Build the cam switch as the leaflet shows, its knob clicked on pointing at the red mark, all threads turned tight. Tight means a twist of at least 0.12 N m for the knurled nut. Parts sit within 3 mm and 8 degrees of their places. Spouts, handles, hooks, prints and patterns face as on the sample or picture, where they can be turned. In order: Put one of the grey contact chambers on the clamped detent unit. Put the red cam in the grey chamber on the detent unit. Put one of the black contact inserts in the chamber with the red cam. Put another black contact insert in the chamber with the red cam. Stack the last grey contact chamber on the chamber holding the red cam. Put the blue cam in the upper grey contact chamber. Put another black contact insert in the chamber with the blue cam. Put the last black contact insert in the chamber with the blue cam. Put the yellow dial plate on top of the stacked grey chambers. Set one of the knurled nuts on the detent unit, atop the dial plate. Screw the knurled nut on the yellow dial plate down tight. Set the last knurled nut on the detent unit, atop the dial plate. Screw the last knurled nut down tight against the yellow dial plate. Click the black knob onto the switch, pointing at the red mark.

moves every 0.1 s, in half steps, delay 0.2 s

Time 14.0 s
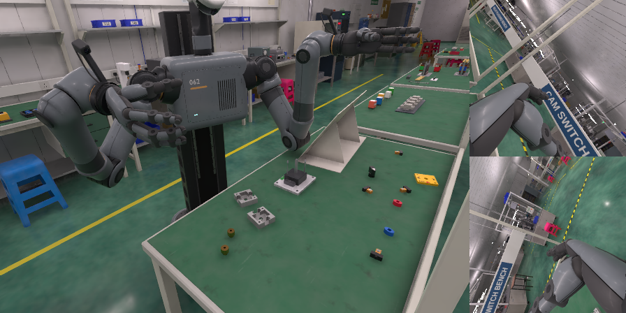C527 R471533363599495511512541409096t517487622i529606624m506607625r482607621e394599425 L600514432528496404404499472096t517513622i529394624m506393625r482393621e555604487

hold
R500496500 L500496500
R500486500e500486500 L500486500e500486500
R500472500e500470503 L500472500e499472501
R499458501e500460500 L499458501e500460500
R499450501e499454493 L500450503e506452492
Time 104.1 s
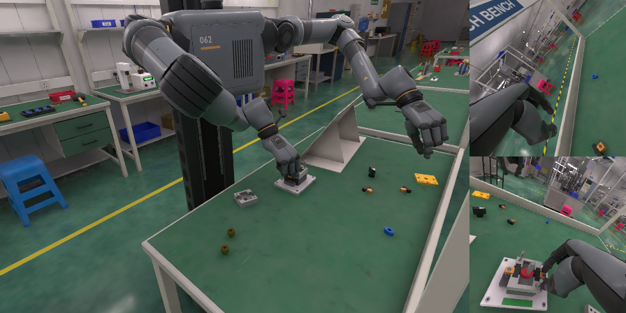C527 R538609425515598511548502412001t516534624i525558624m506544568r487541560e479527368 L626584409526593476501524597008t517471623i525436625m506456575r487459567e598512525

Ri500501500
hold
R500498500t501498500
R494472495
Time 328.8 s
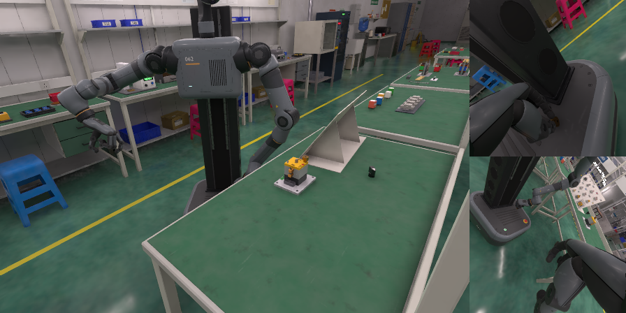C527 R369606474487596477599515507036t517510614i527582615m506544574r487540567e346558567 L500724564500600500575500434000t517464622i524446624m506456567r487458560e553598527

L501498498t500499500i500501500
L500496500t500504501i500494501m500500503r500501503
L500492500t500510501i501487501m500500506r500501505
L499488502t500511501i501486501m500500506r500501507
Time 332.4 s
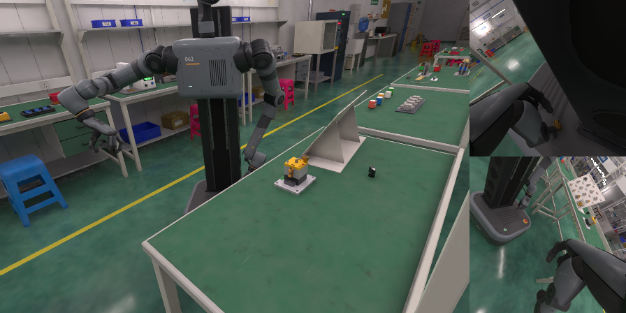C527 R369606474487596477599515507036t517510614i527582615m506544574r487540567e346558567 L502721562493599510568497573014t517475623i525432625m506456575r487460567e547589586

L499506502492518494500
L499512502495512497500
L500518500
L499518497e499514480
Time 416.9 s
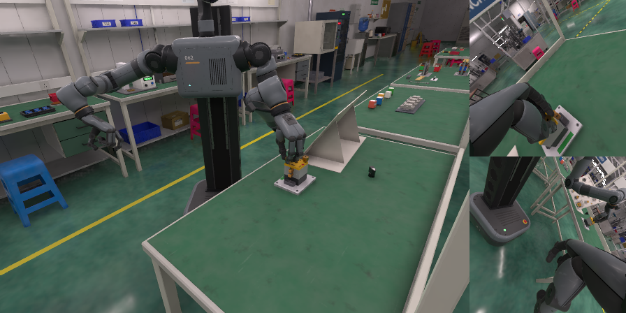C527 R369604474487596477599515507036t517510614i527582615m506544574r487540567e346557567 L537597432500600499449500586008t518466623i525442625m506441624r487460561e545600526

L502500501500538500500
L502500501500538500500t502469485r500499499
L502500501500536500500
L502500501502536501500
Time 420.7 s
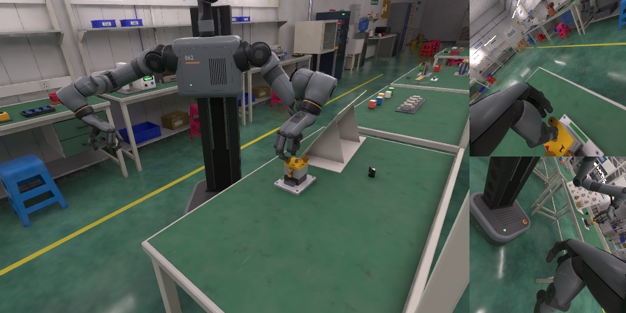C527 R369604473487596477599515507036t517510614i527582615m506544574r487540567e346557567 L537594432500600499584500554026t518475623i525432624m506432624r487459564e566587521

L482484483475518495500e491506499
L484486484476516496500
L486488485478514497500
L490490490483512500500
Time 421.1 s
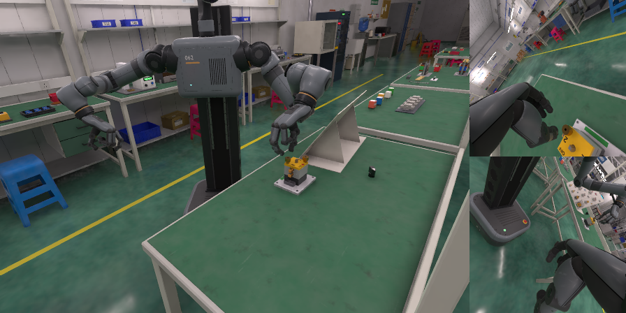C527 R369604474487596477599515507036t517510614i527582615m506544574r487540567e346557567 L534588428503598480590505542026t517475623i525432624m506432624r487460566e566587520

L493494493487508501500
L496496495
hold
hold
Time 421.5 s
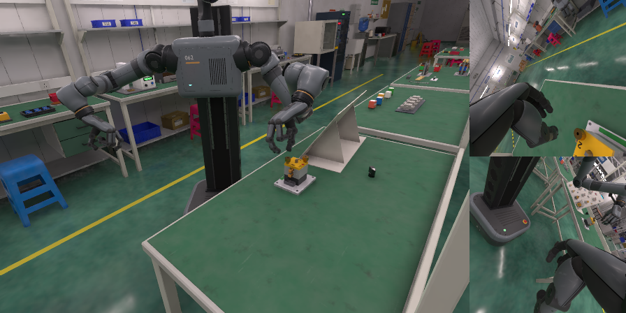C527 R369604474487596477599515507036t517510614i527582615m506544574r487540567e346557567 L531585425502594467594510533026t517475623i525432624m506432624r487460566e565588520

hold
B503500495
B510500481
L498502499 B519499462
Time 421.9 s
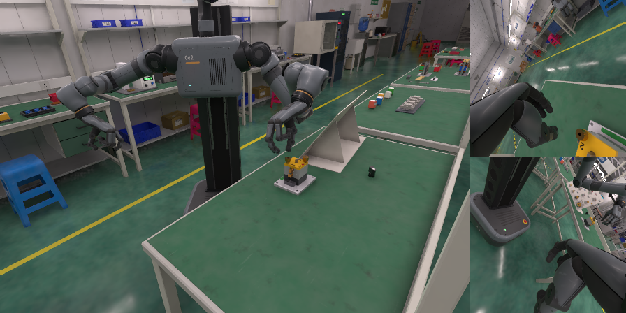C527 R369604474487596477599515507036t517510614i527582615m506544574r487540567e346557567 L531585425502594466594510533026t517475623i525432624m506432624r487460566e565588520

R497502498 B526499448
L495502497 B526499449
B520499461
B511500480
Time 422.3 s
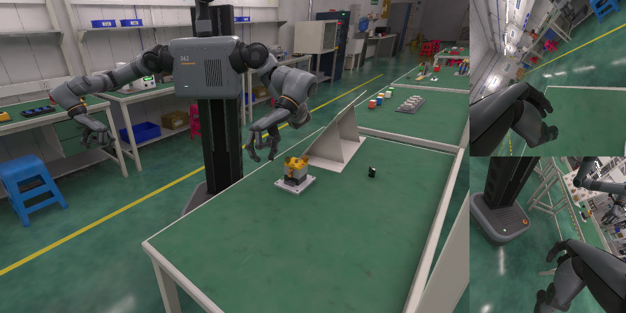C527 R360603477484596478599515497036t517510614i527582615m506544574r487540567e346557572 L516585412498594466597510523026t517475623i525432624m506432624r487460566e559588504

hold
R504498502 L505498502
hold
hold
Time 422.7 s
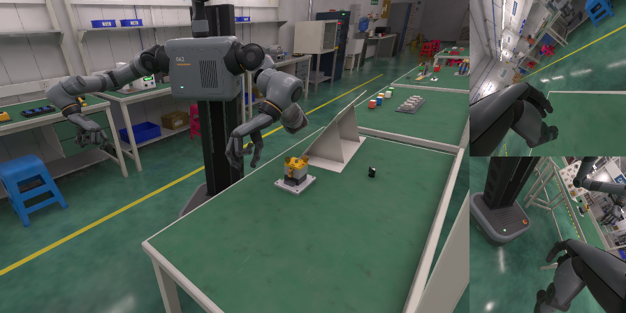C527 R352604480483596480598515490036t517510614i527582615m506544574r487540567e346557576 L503585403496594467598509516026t517475623i525432624m506432624r487460566e553588491

hold
hold
hold
Le506496501
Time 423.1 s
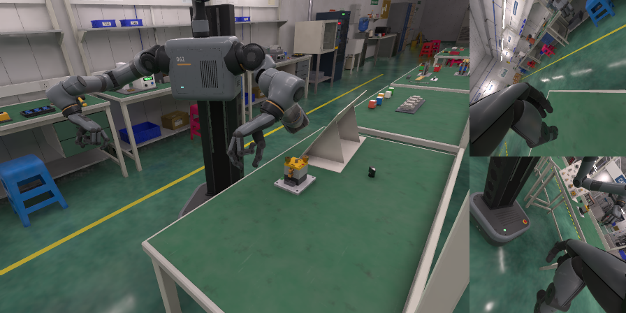C527 R353604479483596479598515490036t517510614i527582615m506544574r487540567e346557575 L504585404496594467598510516026t517475623i525432624m506432624r487460566e554588492

Le527482503
Le546468505
Le551462503
Le549458504
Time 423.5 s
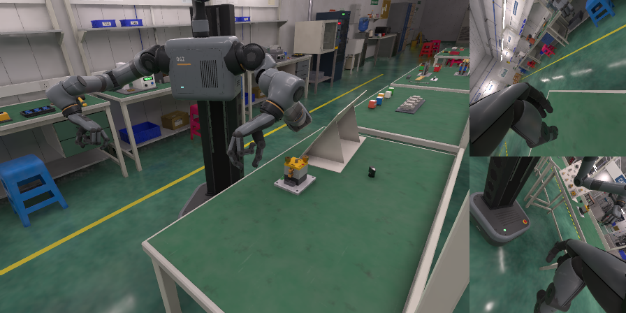C527 R353604479483596479598515490036t517510614i527582615m506544574r487540567e346557575 L504585404496594467598510517026t517475623i525432624m506432624r487460566e556586492

Le536466503
hold
hold
hold
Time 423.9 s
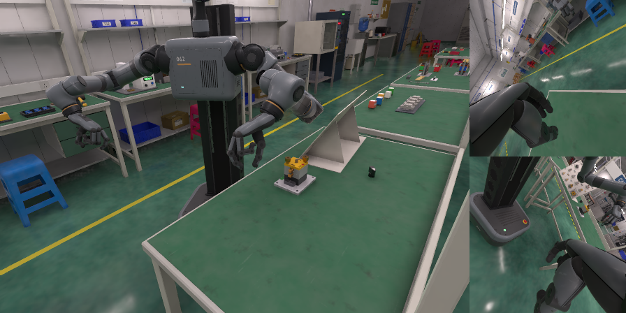C527 R353604479483596479598515490036t517510614i527582615m506544574r487540567e346557575 L504585404497594467598509516026t517475623i525432624m506432624r487460566e566578493

L519502515494498499500i500501500m500501500
L542506534487498501500t500498500
R502498501 L559510553479498502500t500489498i500505499m500506498r500500498
L570512563476496500500t499500500i500501500m500501500r500500501
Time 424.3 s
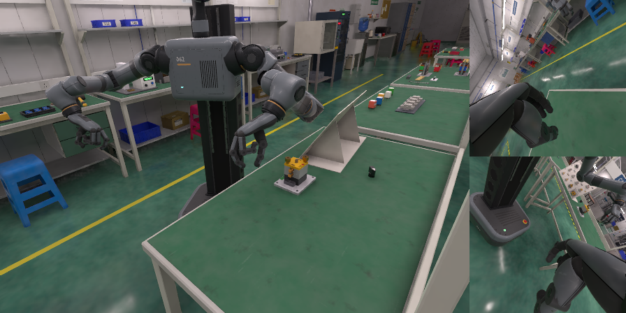C527 R353604479483596480598515490036t517510614i527582615m506544574r487540567e346557575 L507586406497593464598510517025t517475623i525433624m506432624r487460566e567578495

L577514568474494499500t500491498i500505499m500505499r500500499
L579514564475496497500t500504501i500498500m500498501r500500501
L583510553483498494500t500503501i500498501m500498501
L588506538493498492500
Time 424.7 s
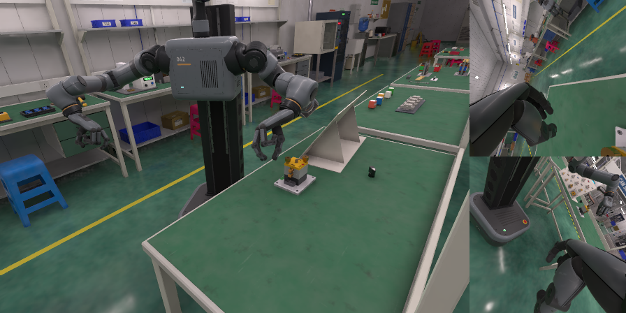C527 R353604479483596479598515490036t517510614i527582615m506544574r487540567e346557575 L520588417497586449598513517018t517470622i525436624m506435624r487460566e570582521

L592502515506498487500
L596498497517500481500
L596496487522500479500
L597494485523500478500
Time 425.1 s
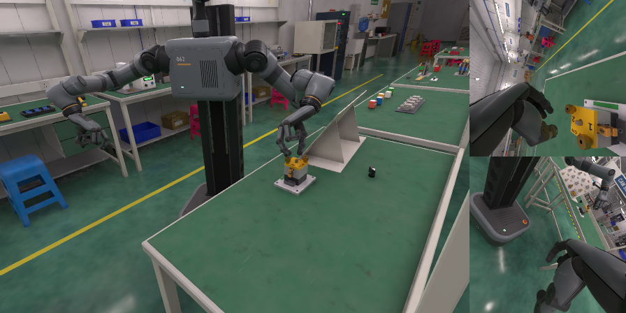C527 R353604479483596479598515490036t517510614i527582615m506544574r487540567e346557575 L542589426505583445598506518022t517472623i525433625m506434625r487460566e570580537

L598494487522500479500
R499500502 L597498494523502484500
R500500500 L597510504523506493500
L596520515523510502500
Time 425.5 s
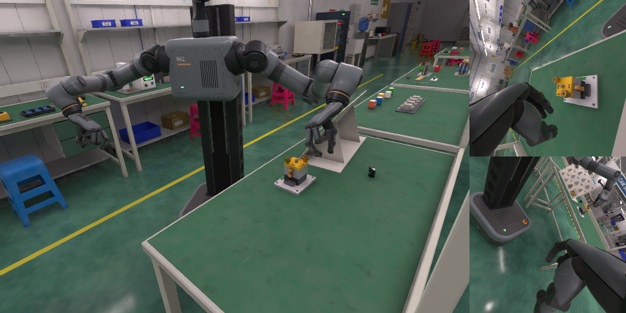C527 R353604479483596479598515490036t517510614i527582615m506544574r487540567e346557575 L564588423517590459598489517022t517473623i525433625m506434625r487460566e579571528

L596526521525514509500
L594528525526516512500
L591532526528516511500e515456456
L590532525526514510500e521432453
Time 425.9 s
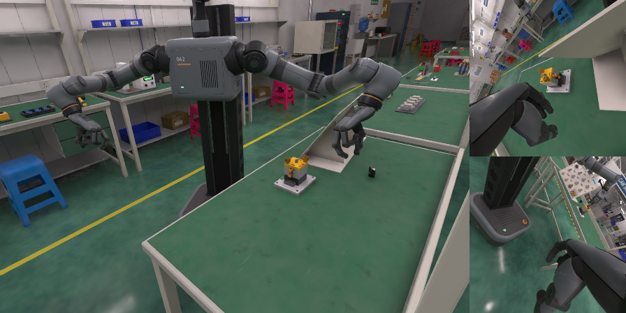C527 R353604479483596479598515490036t517510614i527582615m506544574r487540567e346557575 L585593427512596475599489506022t517473623i525433625m506434625r487460566e583564521

L584530523525512509500e518424447
L575526523521510507500e507442437
L558522517515508505500e495470443
L537518510510506502500
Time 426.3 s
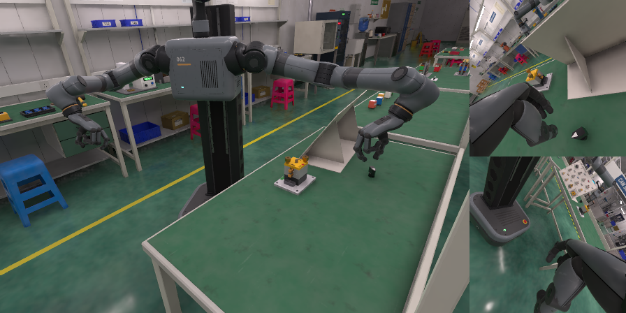C527 R353604479483596479598515490036t517510614i527582615m506544574r487540567e346557575 L604600433502600493600498493022t517473623i525433625m506434625r487460566e587551510

L517512506
L505504502503500499500
hold
hold
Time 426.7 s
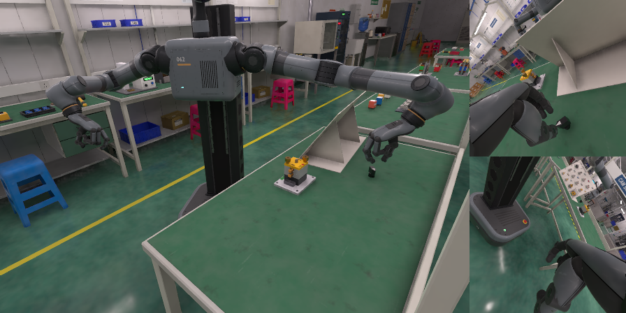C527 R353604479483596479598515490036t517510614i527582615m506544574r487540567e346557575 L611603436499600499599501490022t517473623i525433625m506434625r487460566e585547501

L495526506e504498506
L490548513501502498500e504500515
L493544510e500508509
L497532503e496514498
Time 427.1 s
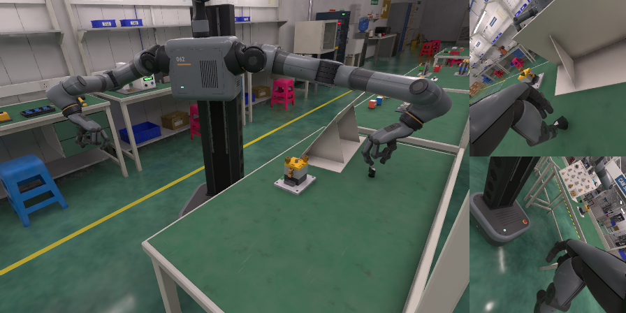C527 R353604479483596479598515490036t517510614i527582615m506544574r487540567e346557575 L610607437500600500599500490022t517473623i525433625m506434625r487460566e585547501

L498520499e495512496
L498512499e499502497
Le501500498
R499500502
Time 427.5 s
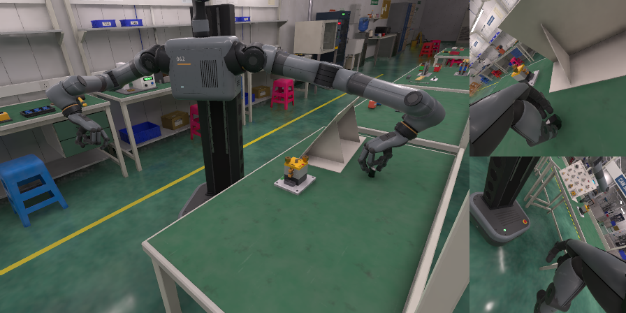C527 R353604479483596479598515490036t517510614i527582615m506544574r487540567e346557575 L609613437500600500599500489022t517473623i525433625m506434625r487460566e585549502

L500500500
hold
Lt500498501i500504500m500503500
Lt500496501i499506500m500505500
R501500498 L502500501t500495500i499506500m500505500
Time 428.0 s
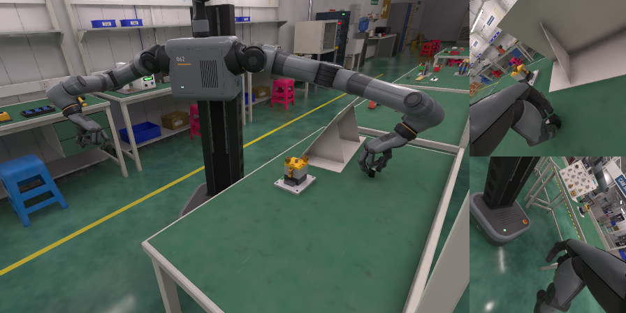C527 R353604479483596479598515490036t517510614i527582615m506544574r487540567e346557575 L609613437500600500599500489022t517473623i525433625m506434625r487460566e585549501

Lt500494500i499507500m500505500
Lt500494500i499507500m500505500
Lt500495500i499507500m500505500
Lt500500499i500501499m500506500
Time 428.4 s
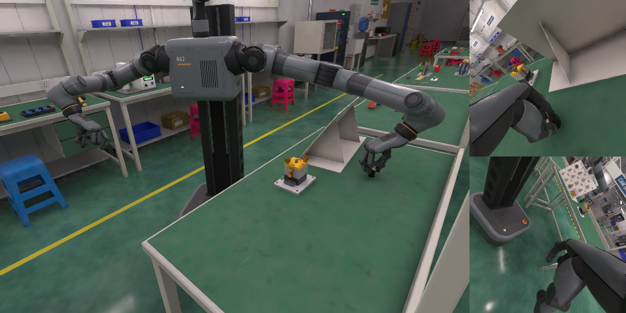C527 R353604479483596479598515490036t517510614i527582615m506544574r487540567e346557575 L609613437500600500599500489012t517468624i525440625m506439625r487460566e585549501

Lt501493498i500506498m500502499
Lt502484495i499509497m500505497r500500498
Lt503476492i499512496m500507496r500500497
Lt503475491i499513495m500508495
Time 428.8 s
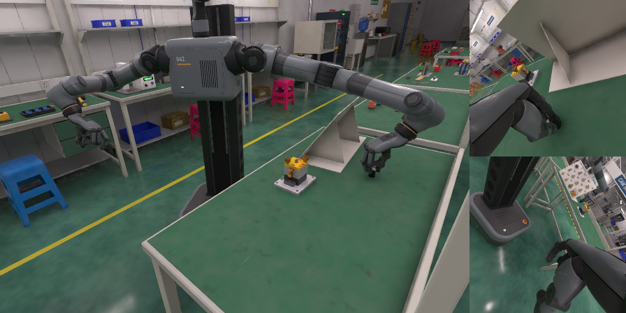C527 R353604479483596479598515490036t517510614i527582615m506544574r487540567e346557575 L609613437500600500599500489009t516469624i524443626m506443626r487460566e585549501

Lm500509495r500500497
Lr500500497
hold
Lr500500497
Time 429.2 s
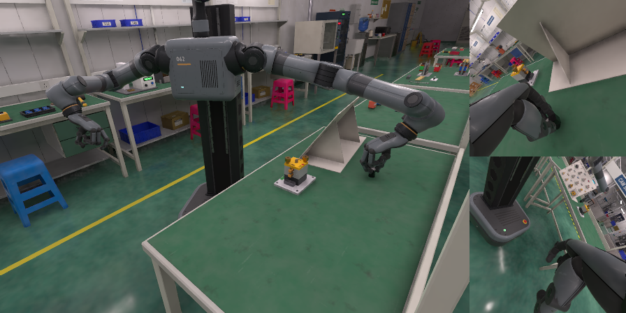C527 R353604479483596479598515490036t517510614i527582615m506544574r487540567e346557575 L609613437500600500599500489006t516466624i524443625m506443624r487460563e585549501

L498496499
L494478499498498499500
L487460501496494498500r500499498
L467448500491484496500
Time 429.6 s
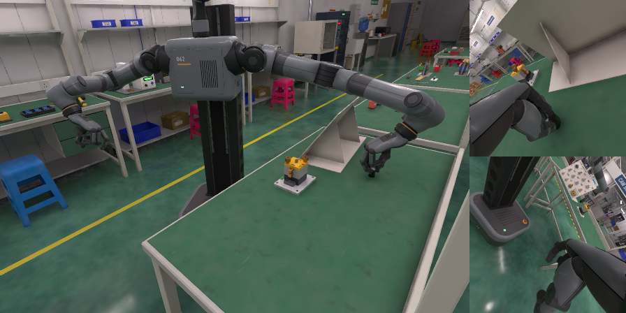C527 R353604479483596479598515490036t517510614i527582615m506544574r487540567e346557575 L609613437500600500599500489006t516466624i524443625m506443624r487460560e585549501

L444446499487474494500
L433446498487470494500i499514495m500509496r500499498
L429448496487470494500
R499500502 L426452493490468498500
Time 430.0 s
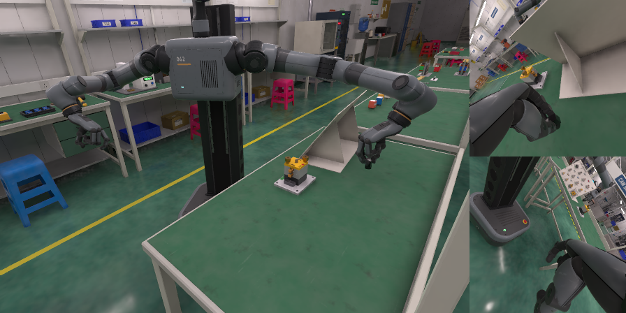C527 R353604479483596479598515490036t517510614i527582615m506544574r487540567e346557575 L602603437504600494600496500006t516466624i524443625m506443624r487459558e589544515

L426456495493466501500
R500500500 L426458495495466506500
L426462495496468509500e496500538
L427464496499468508500e495506531
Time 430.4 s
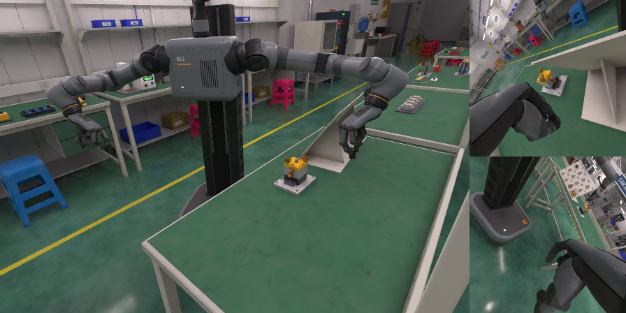C527 R353604479483596480598515490036t517510614i527582615m506544574r487540567e346557575 L586593435509599489597494525006t516466624i524443626m506442624r487458556e589543530

L427464496499466508500e491526525
L426472493498466510500e492524518
L426482493500468509500
L428498494504468511500t505477492r500499500
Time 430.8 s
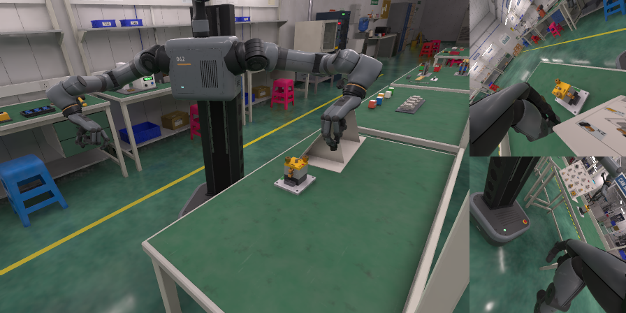C527 R353604479483596479598515490036t517510614i527582615m506544574r487540567e346557575 L570584435506599489587500549006t516466624i524443626m506442624r487458556e588545537

L431514493506468511500
L439522494508472510500
L445524495508476510500
L462526496505482509500
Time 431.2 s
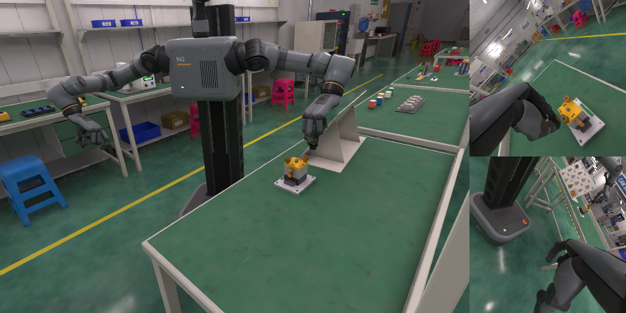C527 R353604479483596479598515490036t517510614i527582615m506544574r487540567e346557575 L554583433502600492573505569006t516466624i524443626m506442624r486457556e588546539

L478528499502490505500
L491518500501494503500
L497506501
hold
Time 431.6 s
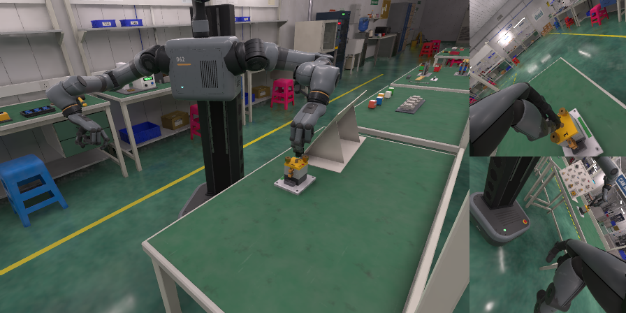C527 R353604479483596479598515490036t517510614i527582615m506544574r487540567e346557575 L545589432496600496562505578006t516466624i524443626m506442624r486457556e588545538

hold
L500500500
L499502497500502500500
L495504496
L495506496
